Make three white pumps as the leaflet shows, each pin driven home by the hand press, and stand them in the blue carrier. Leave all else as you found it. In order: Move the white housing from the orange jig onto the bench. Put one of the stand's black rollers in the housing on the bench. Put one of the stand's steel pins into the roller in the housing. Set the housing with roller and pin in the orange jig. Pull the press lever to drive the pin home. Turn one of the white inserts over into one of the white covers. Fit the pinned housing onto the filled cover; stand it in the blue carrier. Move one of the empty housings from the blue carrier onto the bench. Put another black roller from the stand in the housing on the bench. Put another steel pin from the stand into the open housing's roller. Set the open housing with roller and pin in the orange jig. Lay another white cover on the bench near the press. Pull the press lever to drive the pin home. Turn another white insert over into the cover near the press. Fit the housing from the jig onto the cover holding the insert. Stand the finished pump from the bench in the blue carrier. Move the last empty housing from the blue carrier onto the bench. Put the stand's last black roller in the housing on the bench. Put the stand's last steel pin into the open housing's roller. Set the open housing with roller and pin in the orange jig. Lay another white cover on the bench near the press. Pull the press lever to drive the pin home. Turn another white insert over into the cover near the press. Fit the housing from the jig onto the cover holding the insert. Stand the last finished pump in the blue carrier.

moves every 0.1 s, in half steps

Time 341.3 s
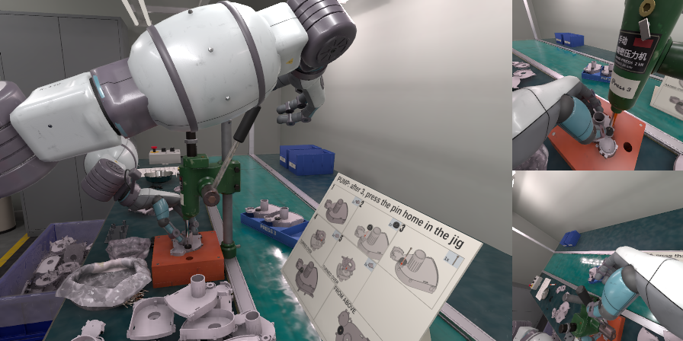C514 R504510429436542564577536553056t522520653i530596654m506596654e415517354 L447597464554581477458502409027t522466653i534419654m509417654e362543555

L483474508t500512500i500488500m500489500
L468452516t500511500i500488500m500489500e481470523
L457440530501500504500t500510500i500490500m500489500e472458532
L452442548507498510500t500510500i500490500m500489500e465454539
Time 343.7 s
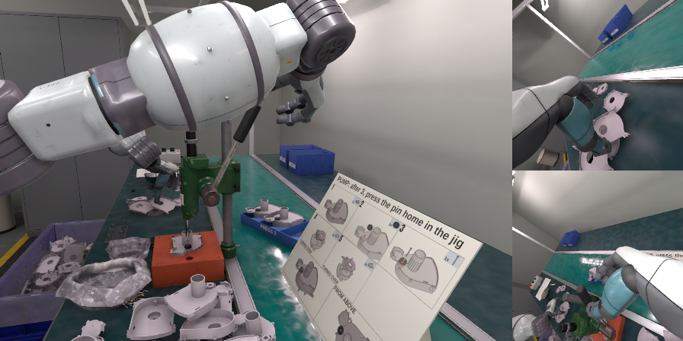C514 R504510429436542564577536553056t522520653i530596654m506596654e415517354 L407597562479593530469523408088t521496653i534388654m509388654e322519585

hold
hold
L499500499
hold
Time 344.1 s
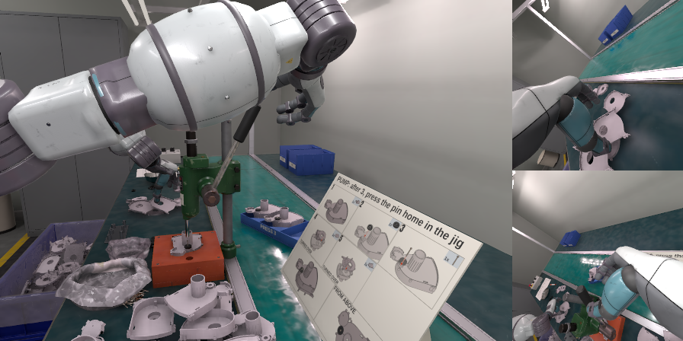C514 R503510429436542564577536553056t522520653i530596654m506596654e415516354 L407597561480593530469523408088t521496653i534388654m509388654e322518585

hold
hold
hold
R483510516 L496522507
R466520532 L492542515499498499500
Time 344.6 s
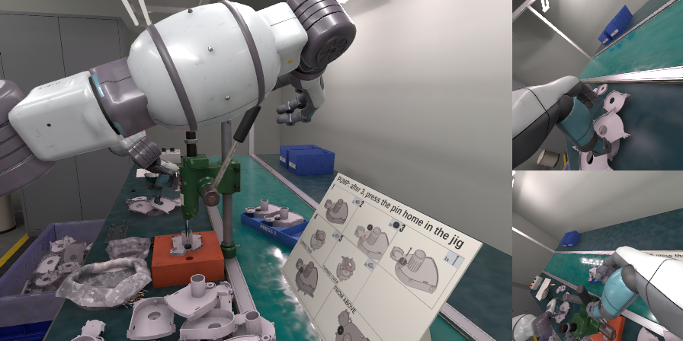C514 R503510430436542564577536553056t522520653i530596654m506596654e414517353 L407598562480593531469523408088t521496653i534388654m509388654e322519585

R459528541 L490552518
R462526538 L494542514e494514505
R463524537 L494538511e496512504
R468522530 L493534510e497512503
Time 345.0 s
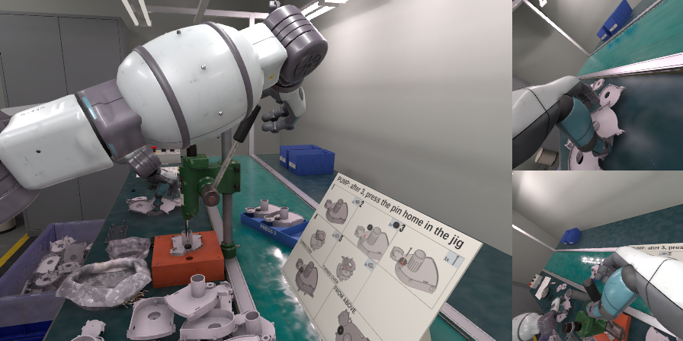C514 R495516438436543564577537553056t522520653i530596654m506596654e413525344 L405608565480593530470523407088t521496653i534388654m509388654e321523586

R480510519 L496522507
hold
hold
hold
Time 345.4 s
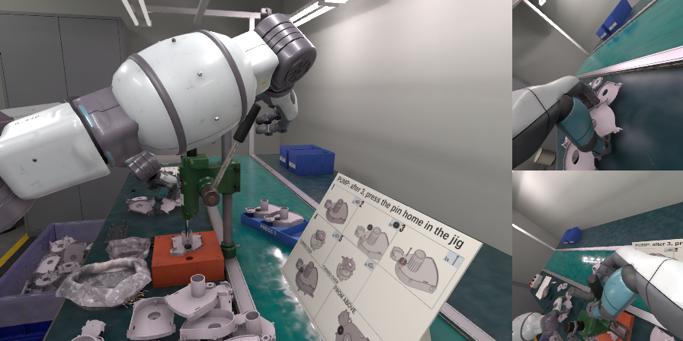C514 R492517441436542564577536553056t522520653i530596654m506596654e413527342 L405610566480593530470523407088t521496653i534388654m509388654e321524587

R500502500
Rt500502500i500498500m500499500 Lt500498500i500503500m500502500
Rt500505500i500495500m500495500 Lt500495500i500507500m500505500
Rt500509500i500492500m500492500 Lt500492500i500509500m500509500
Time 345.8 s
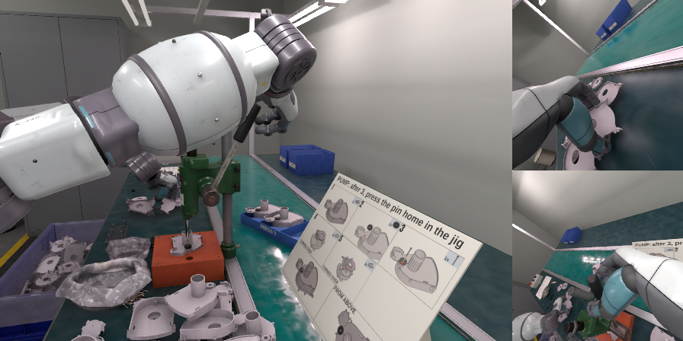C514 R492517441436542564577536553049t522523653i530592654m506593654e413527342 L405610566480593530470523407080t521493653i534393654m509391654e321524587

Rt500510500i500490500m500490500 Lt500490500i500510500m500510500
Rt500511500i500490500m500489500 Lt500489500i500506500m500511500
Rt500510500i500489500m500489500 Lt500499500i500501500m500499500
Rt500505500i500495500m500495500 Lt500494500i500502500m499500500
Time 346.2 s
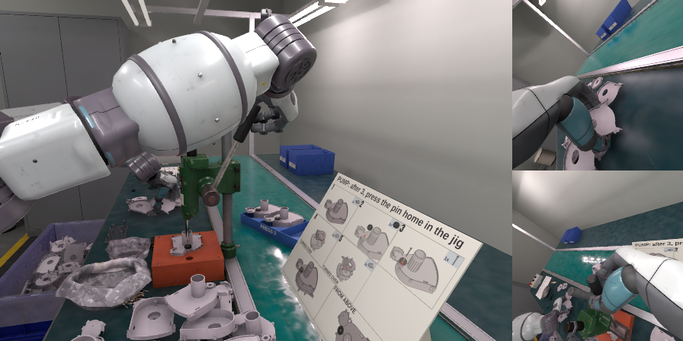C514 R492517441436542564577536553025t522536653i530582655m506580655e413527342 L405610566480593530470523407072t521489653i534397654m509396655e321524587

Rt500503500i500501500m500501500 Lt501490499i499504500m500502499
Rt500499500i500497500m500499500 Lt501489499i499505500m500505499
Rt500506498i500493498m500497499 Lt501488499i499508500m500507499
Rt501514496i500486496m500493498 Li500509500
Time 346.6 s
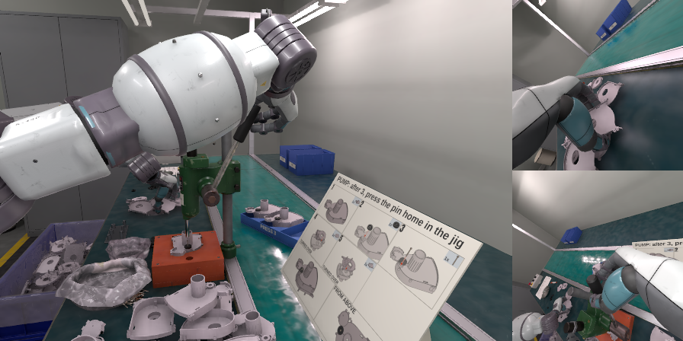C514 R492517441436542564577536553021t522538653i530581655m506580654e413527342 L405610566480593530470523407068t522487653i533398655m509397654e321524587

Rt502521493i500482494m500491497 Lm500507500
hold
hold
R497496497501500499500 L499496499
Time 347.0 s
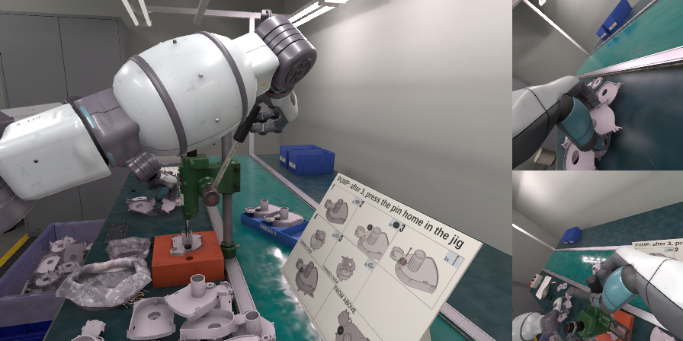C514 R492518441436542564577536553019t522540652i531579655m505579654e413527342 L405610566480593530470523407067t522486653i534399655m509399655e321524587

R479488492503500489500e487502463 L499480499
R458478487506500478500e477506431 L499460499
R433470481508500468500e466510406 L503444492499496499500
R421470478510500464500 L508442482497490497500
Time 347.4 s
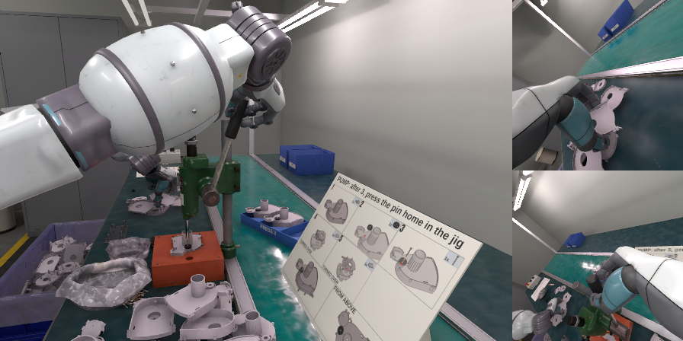C514 R484514439444550566582522554019t522540652i531579655m505579654e409528331 L405603565480594529472523407066t522486653i534400655m509399655e320522587

R416476478510500464500 L524444464496480493500e537478479
R419484478510500464500 L537450446495470489500e564454460
R424490481510498466500 L546462432493466487500e581438443
R430496481509498469500 L545474428493464487500e581450440
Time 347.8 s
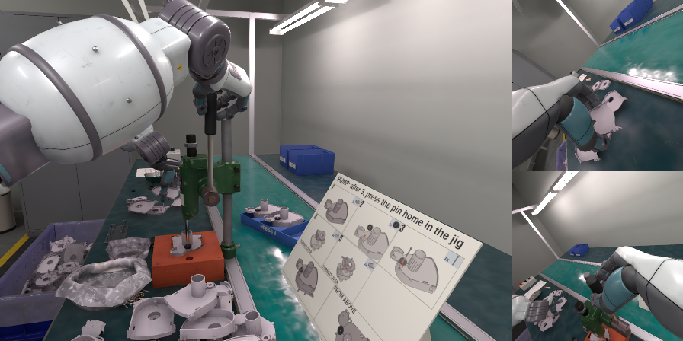C514 R470512436457559569584497554019t521540652i531579654m505579654e400532312 L412594554482596521492520402066t522486653i534400655m509399655e330514580

R434500482509498472500 L546484429490464487500e575460440
R435504484508500473500 L546490429490464487500e571464439
R434510482508498473500 L546496429492464486500e567464437
R430514484508498473500 L545502428493464487500e564480440
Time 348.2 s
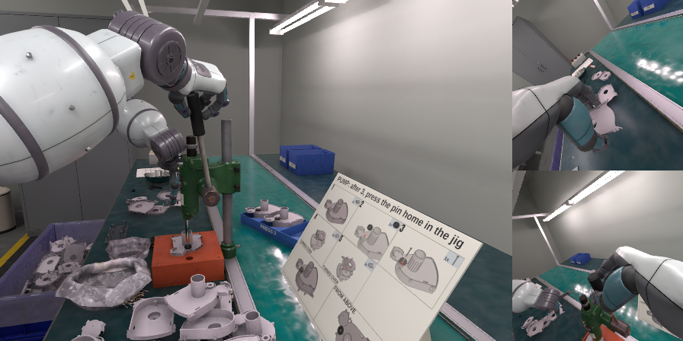C514 R461513433469562572583480553018t522545651i531584655m505584655e391536301 L421593541486598512516514402066t522486653i534400655m509399655e344507568

R421520483507496472500 L543506426492464486500e561500445
R421524483507498472500 L539514428492464486500e558504445
R430528484505498473500 L540526429492464486500e556500442
R437530485506496475500 L543534432492466486500e551508446
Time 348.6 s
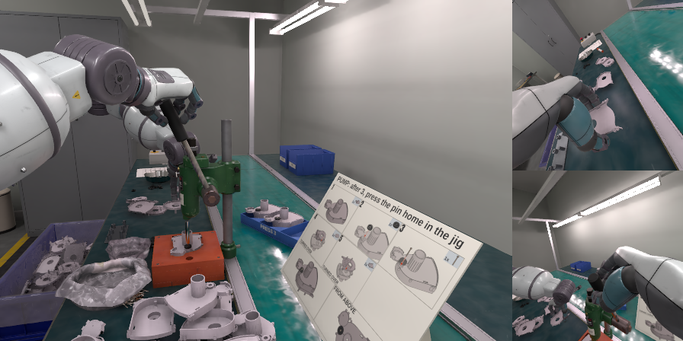C514 R448517430484564575575459551019t521545651i531583655m505586656e381539289 L431597525495600504544506410066t522486653i534400655m509399655e356506556

R441532487506496478500m502485496 L534544443492472488500
R448532488505496482500 L524546458495478491500
R455528490503498486500 L512530478497488494500
R459526492502498487500
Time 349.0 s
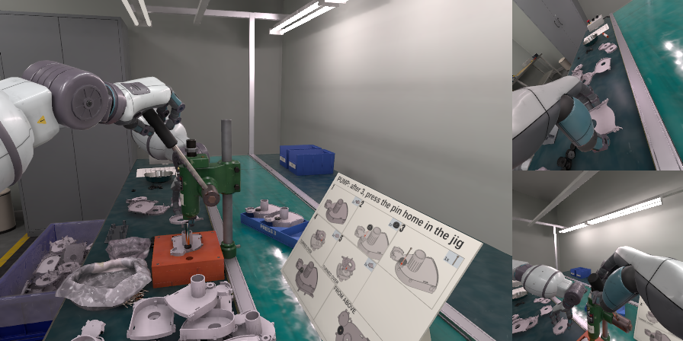C514 R441521429493563577568447550019t521546650i531584655m506586656e373542282 L436605517500600501556501417066t522486653i534400655m509399655e363512550

R462526492502498487500
R463528493502496490500 L496496498499500499500
R466530493502496490500
R468528495502498490500 Lt500489500m500505499
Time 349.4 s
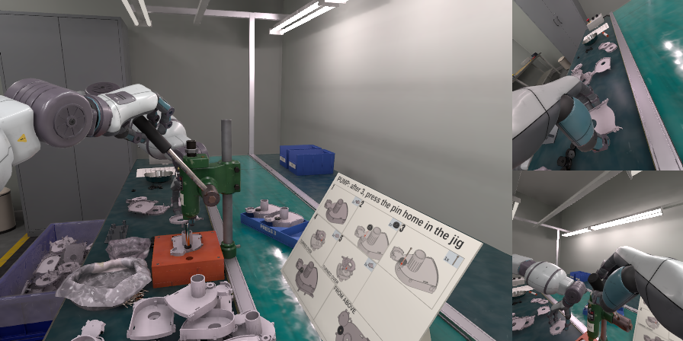C514 R437525428499561579563439549019t521546650i531584655m506587656e368543279 L436605517500600500556500417066t522486653i534400655m509399655e363512550

R473522495500498494500
hold
hold
hold
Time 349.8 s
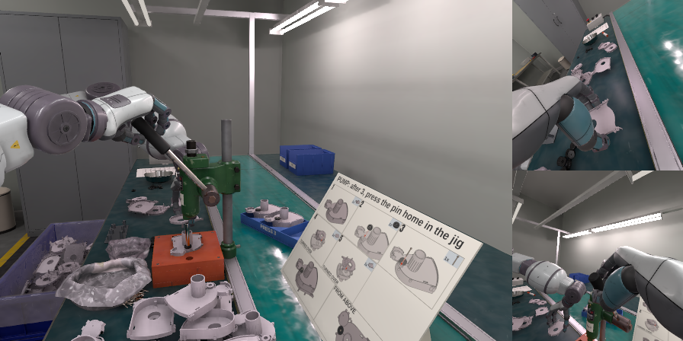C514 R436525427501561579561437548018t522548650i531586656m505589657e366543277 L436605517500600500556500417066t521486653i534400655m509399655e363512550

hold
L497494497
L496492496
hold
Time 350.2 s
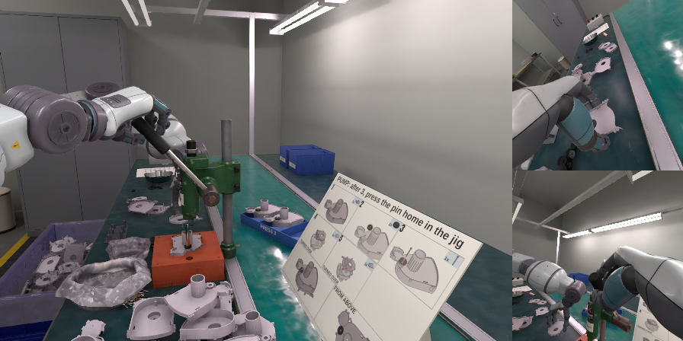C514 R436525427501561579561437548018t522548650i531586656m505589657e366543277 L436605517500600500556500417066t521486653i534400655m509399655e363512550

hold
hold
R500500503495496513500 L497512497
R520484506492496524500 L497526497
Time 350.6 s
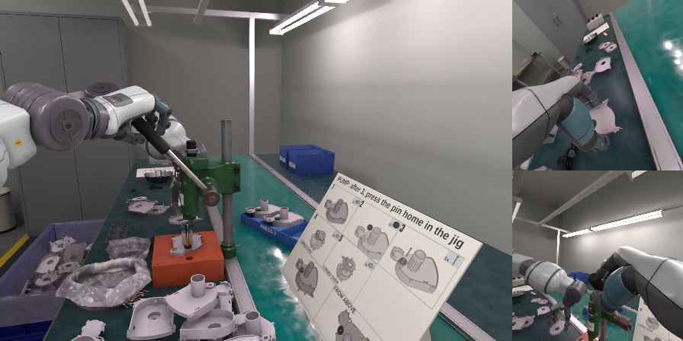C514 R436525428497562579564440549019t521545650i531583655m506586656e367543278 L435606517500600500556500417066t521486653i534400655m509399655e363512550

R541468511490498534500 L499530499
R559458513490500536500t503516495i498483495m500487496 L501524501
R566458515490500539500t503518494i498485495e569478559 L501520501
R572464515490500539500e569474564 L500518500
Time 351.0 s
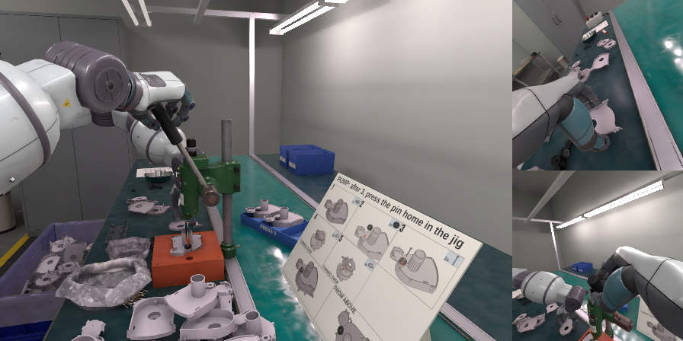C514 R447517431481564574575461553019t521543651i530581655m505584656e379541288 L436611517500600500556500417066t521486653i534400655m509399655e364515550

R575470515490500539500e565476563
R576476516490500539500e563476567 Le500500494
R577482515490502539500e560474570 L499502499
R579486517492502538500
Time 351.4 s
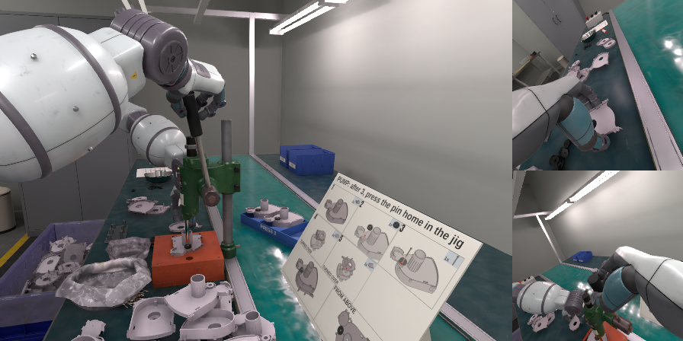C514 R460513434466562571582482555019t522543651i530581655m505584656e392536302 L436612517500600500556500417066t521486653i534400655m509399655e364515550

R579494517492502538500
R582500517492502538500
R582506517489502538500
R577512515490502536500e544474585
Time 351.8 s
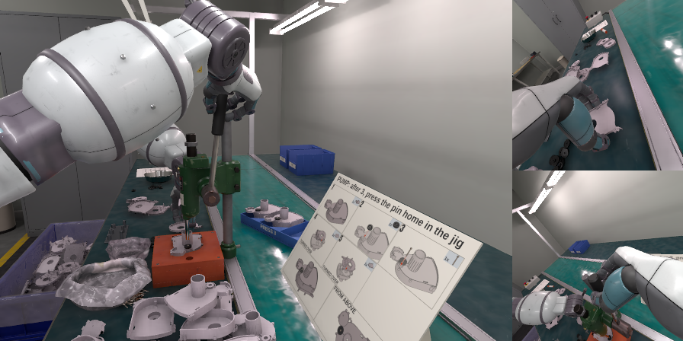C514 R477512438448554567583511555018t523544651i530582655m505583656e403532318 L436612517500600500556500417066t521486653i534400655m509399655e364515550

R568516513492502532500e536476576
R558516509493502528500t500517494i500483495m501490497e530476567
R548516507494502522500
R541516506494502520500
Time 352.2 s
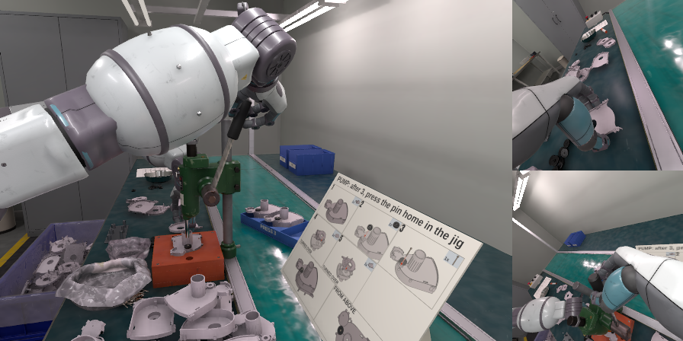C514 R488515440439546565579529554018t523544651i531582655m505583656e410528333 L435612517500600500556500417066t521486653i534400655m509399655e364516550

R531512504495502515500
R521510502497502511500
R511504498
hold
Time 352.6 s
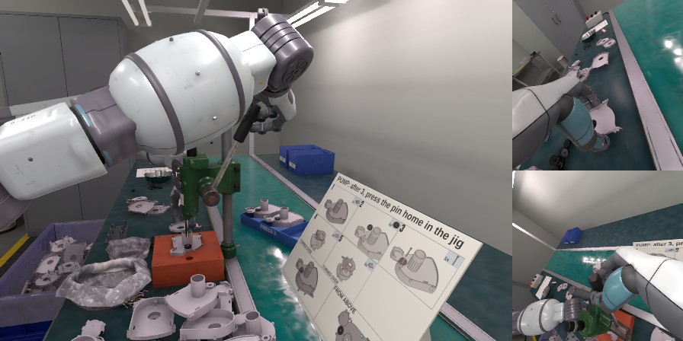C514 R491517441436543564577535553018t523544651i531582655m505583656e412527340 L436612517500600500556500417066t521486653i534400655m509399655e364516550

hold
Rt498517494
hold
L500502500
L503502500
L503502500
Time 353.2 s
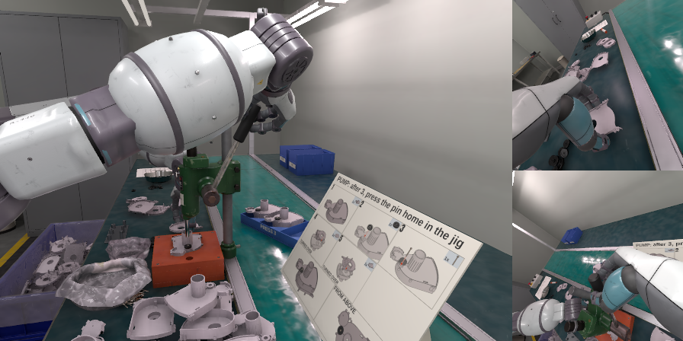C514 R491517441436543564577535553018t523544651i531582655m505583656e412527340 L436612517500600500556500417066t521486653i534400655m509399655e364516550

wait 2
R503498494t499510497i499491498m500495498 Lt501494500i500503500m500503500
Rt500501500i500499500m500499500 L500496500t500499500i500501500m500501500
R504498493t500499500i500501500m500501500 Lt500501500i500499500m500499500
R506498492 L500496500
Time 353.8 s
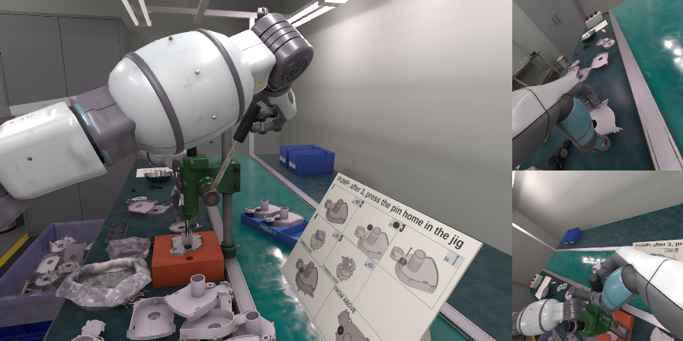C514 R491517441436543564577535553020t523543651i530583656m505584657e412527340 L436612517500600500556500417068t521488653i534399655m509399655e364516550

Rt500500499i500500499m500501499 L499496499t500500499i500499500m500499500
R503496494t500499500 Lt500501500i500499500m500499500
R503496494t500496500i500502499m500504500 L500494500t500503500i500495500m500495500
R506496495t499488501i500505499m500506499 L500492500t500507501i500490500m500491500
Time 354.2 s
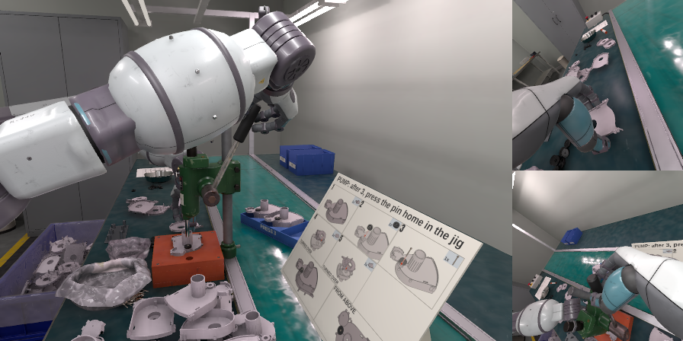C514 R492516440437543564577535553026t523540651i531587655m505586656e412526340 L436611517500600500556500417074t521491653i534396655m509396655e364515550

R516490485t499485502i499508499m501508499 L500478500t500507500
R528482474t499484501i499510499m501508499 L500462500t500503500i500496500
R539478466500500503500t499486501i499509500m500509500 L500442500e493466498
R539478466t499487500i500508500m500510499 L500434500t500499500e490460498
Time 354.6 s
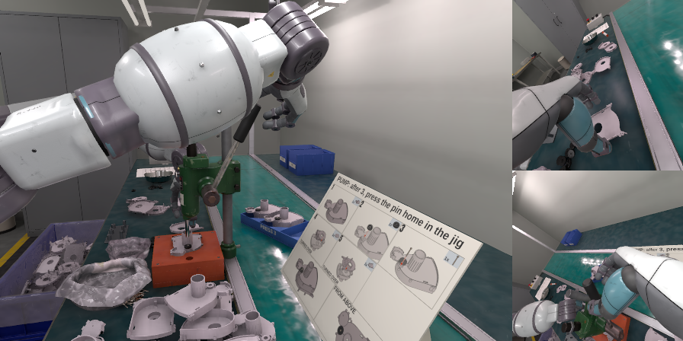C514 R497513435437542565577535553055t522522653i530598654m506596655e413523345 L436604517500600500556500417088t521496653i534388655m509388655e363512550

R536480469t500488500i500509500m500510499 L501436499e492462497
R532484473t500488500i500510500m500510500 L500450500e493462493
R520488484m500507500 L500468500e497470491
hold
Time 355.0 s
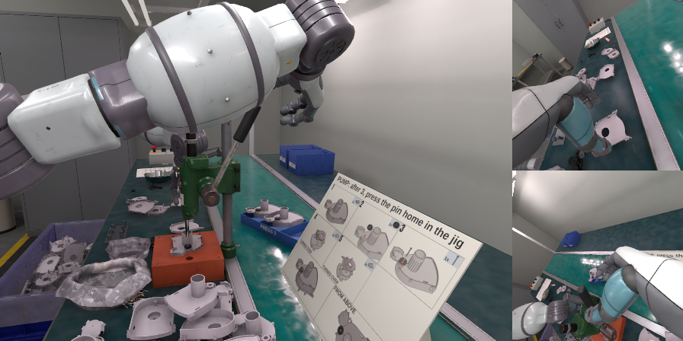C514 R503510430436542565577536553081t521507653i530609654m506609654e415517354 L436593517501600500556500417087t521496653i534388655m509388655e361504549

L500500500
hold
hold
Li499499500m499501499
Lt500504500i496495500m498516496
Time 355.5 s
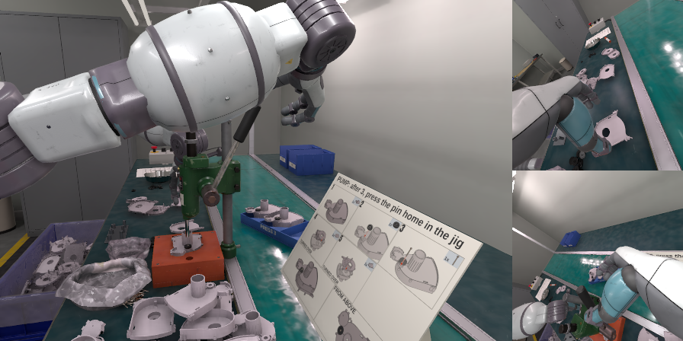C514 R504510429436542564577536553084t521506653i530610654m506610654e415517354 L436593517500600500556500417087t521496653i533388655m509390654e361504549

Lt500511500i492488500m498542478
Lt500515499i492485499m499548456
Lt500513498i492489497m501536452
Li495496498m501515468
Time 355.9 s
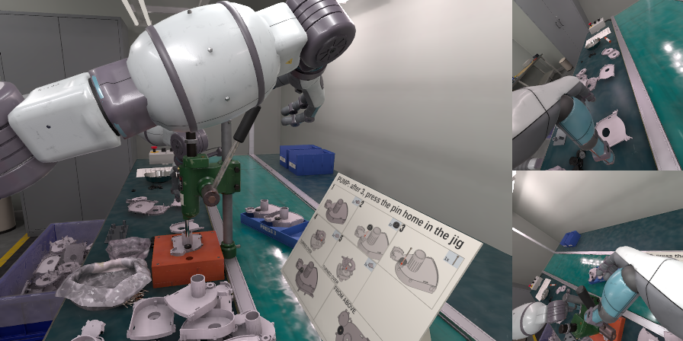C514 R504510429436542564577536553084t521506653i530610654m506610654e415517354 L436593517500600500556500417083t521512652i523374654m508444605e361504549

hold
Lm500501493
Lm500500495
hold
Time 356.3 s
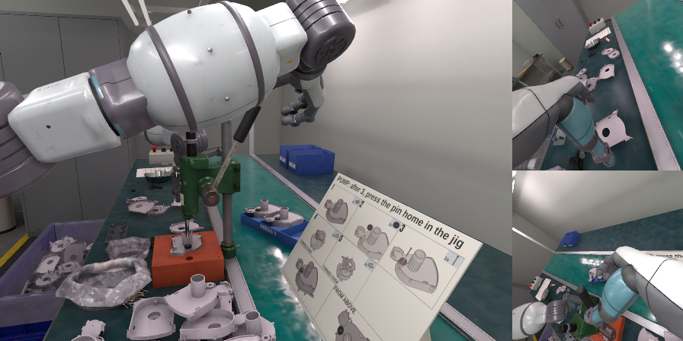C514 R504510429436542564577536553084t521506653i530610654m506610654e415517354 L436593517500600500556500417083t521514652i522375654m508446594e361504549

hold
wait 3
L478484523500510500500t501492502i500503501
L455468548501522499500t501489502i500506501
L430466571500532497500t500487501i499508500e408462581
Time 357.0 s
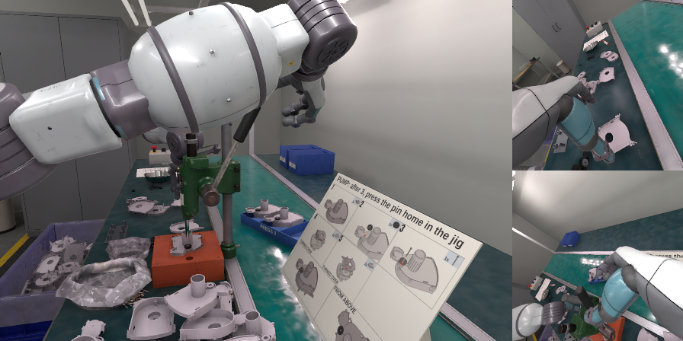C514 R504510429436542564577536553084t521506653i530610654m506610654e415517354 L432591521501600500550500413074t522507653i522379655m508446593e356501554

L420476581499536496500t500488500i500509499e395472587
L415488585500538497500t500489500i500509499e384484593
L418494585500538497500t500490500i500509500e378496590
L418502585500536497500t500491498i500510497e371506585
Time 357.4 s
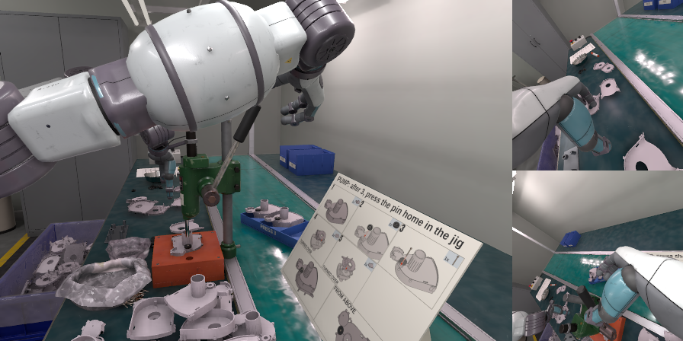C514 R503510430436542564577536553084t521506653i530610654m506610654e415517354 L416587537504600500526499403053t522492653i521391654m508446593e334497572

L417506587500536497500t501490491i501510491e365518581
L415510585500536497500t502489484i502510486e358530576
R499498501 L415510585500536497500t502491483i502507487e349540570
L417516587500536497500t501496490i501503492e340550563
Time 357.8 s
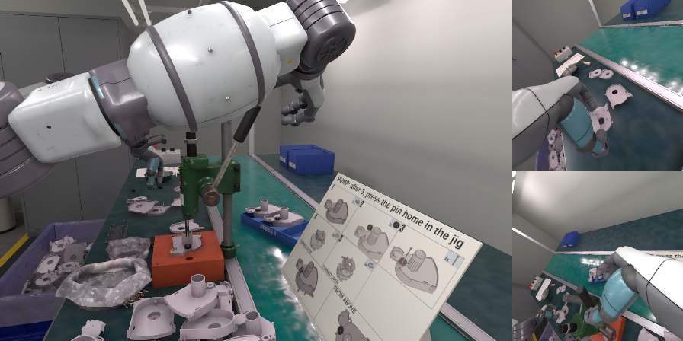C514 R504510429436542564577536553084t521506653i530610654m506610654e415517354 L400589554506600498501498400031t524478638i524406640m508446593e305503588

L420518584500534497500t500498495i501502495
L425520578500532497500
L430520571500530497500t501500499
L433524569500530497500t501500500
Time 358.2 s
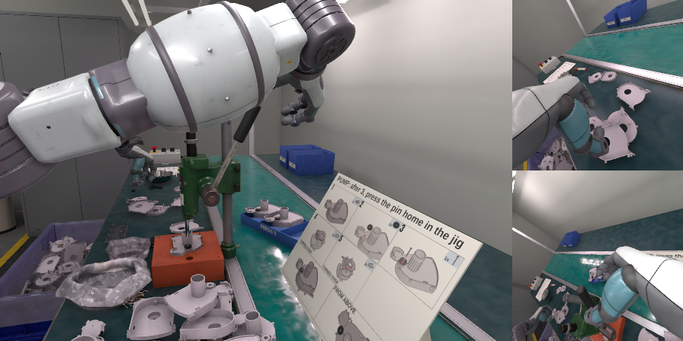C514 R503510430436542564577536553084t521506653i530610654m506610654e415517354 L385593570507600496477498403028t524476633i525408635m508446593e273518597

L434526567499530496500t499500500e348614505
L433532572499532496500t499500500e348616490
L427540574499534496500
L430546574502534496500e358578466
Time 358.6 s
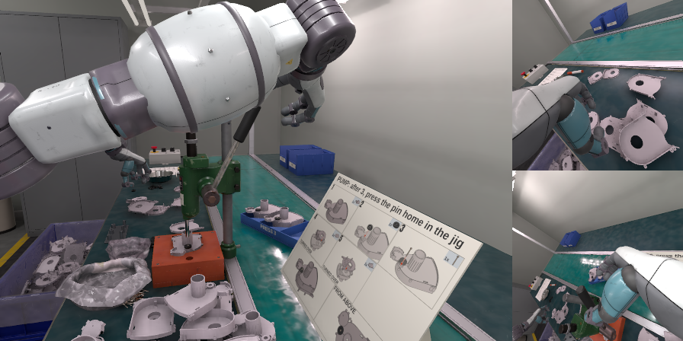C514 R504510430436542564577536553084t521506653i530610654m506610654e415517354 L371598584509599494456498410028t524476633i525408635m508446593e244540595

L437552565502528496500e388536465
L452550551501524499500
L463540540501518499500
hold
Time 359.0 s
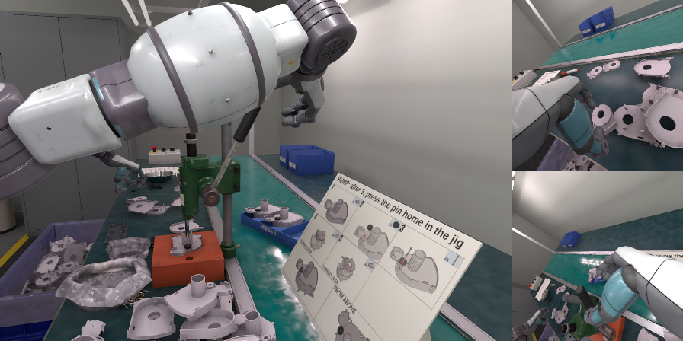C514 R504510429436542564577536553084t521506653i530610654m506610654e415517354 L362607594508599493443499418028t524476633i525408635m508446593e227545590

hold
L501500499
hold
hold
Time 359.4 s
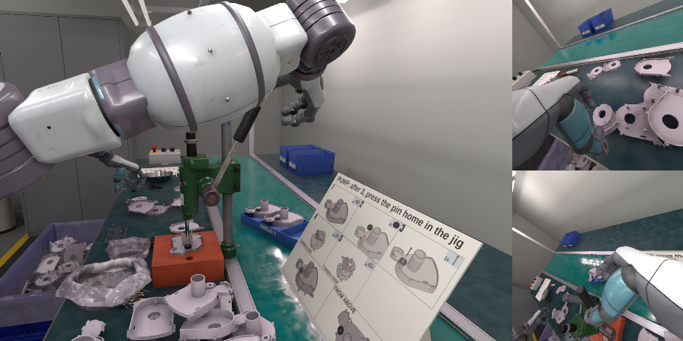C514 R504510429436542564577536553084t521506653i530610654m506610654e415517354 L362607594509599493442500418028t524476633i525408635m508446593e226545590

hold
L503520497497500500500
L507538496497498500500
L507544496
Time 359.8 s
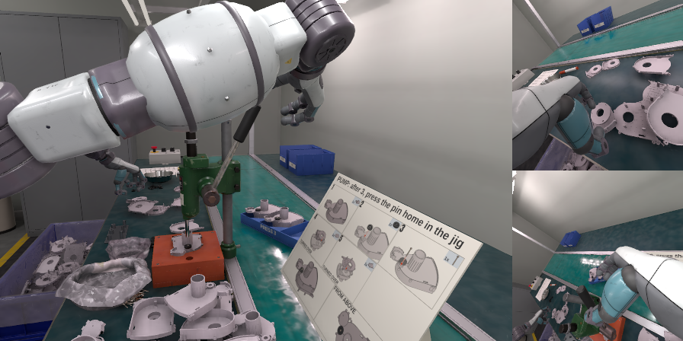C514 R503510429436542564577536553084t521506653i530610654m506610654e415517354 L362611593509599492443498418028t524476633i525408635m508446593e227545590

L504536496
L503530497
L502528496
L501518499
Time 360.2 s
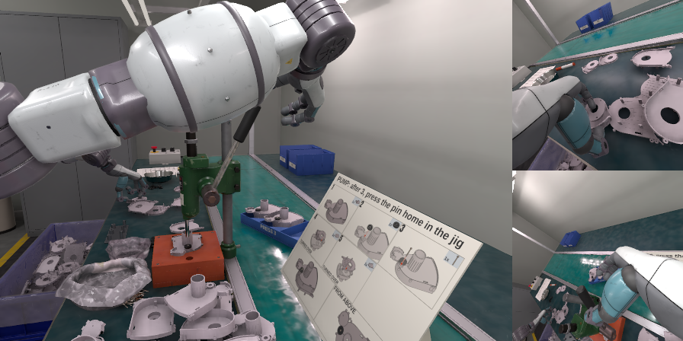C514 R503510429436542564577536553084t521506653i530610654m506610654e415517354 L363617592509599492443498418028t524476633i525408635m508446593e230544591

hold
hold
hold
Lt500497500i500504500
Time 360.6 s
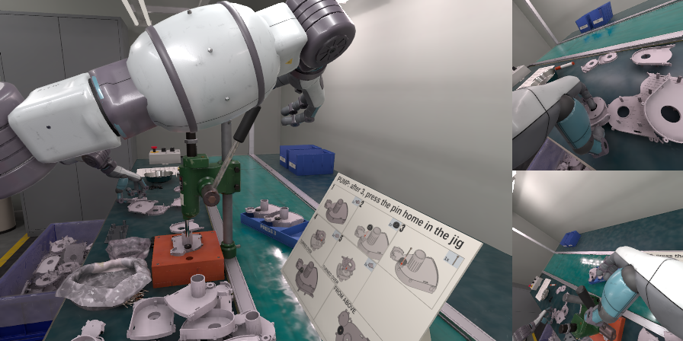C514 R503510429436542564577536553084t521506653i530610654m506610654e415517354 L363618593509599492443499418028t524476633i525408635m508446593e230544591

Lt500494500i500507500
Lt500491500i501509500
Lt500490500i501510500
Lt500499499i500502499
